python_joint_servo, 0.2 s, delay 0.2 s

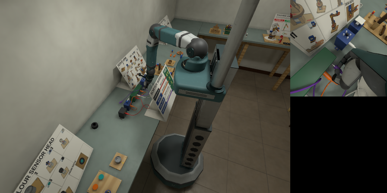R joints 37 86 93 -11 59, 429 -235 33, 21 49 -85, 0 -87 -50, 0, tips 19 35 106, 19 55 108, 6 45 62. Torso joints 943. Base. Camera 119 848 1043, 19 -69 -70, -96 -27 0
arm.servo_j([0.651, 1.492, 1.617, -0.186, 1.038])
arm.gripper.move(0.000)
arm.move_thumb(0.019, 0.035, 0.106)
arm.move_index(0.019, 0.055, 0.108)
arm.move_middle(0.006, 0.045, 0.062)
torso.move(0.943)
base.move(0.000, 0.000, 0.000)

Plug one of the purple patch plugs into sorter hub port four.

arm.servo_j([0.646, 1.494, 1.608, -0.179, 1.044])
arm.move_thumb(0.020, 0.049, 0.098)
arm.move_index(0.022, 0.042, 0.100)
